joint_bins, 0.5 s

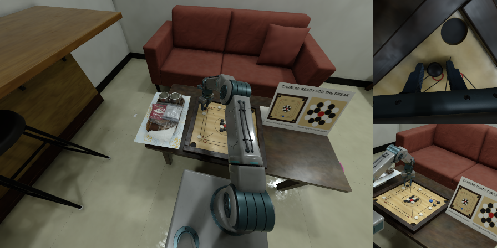R joints -10 70 14 59 -16 54 -30, 701 186 510, -1 0 -100, 81 -59 0, 38. Torso joints 263. Base. Camera -6 167 1264, 56 13 -82, 23 -97 0

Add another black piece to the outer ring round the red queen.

128 128 128 127 128 128 128 51 128 128 128 128
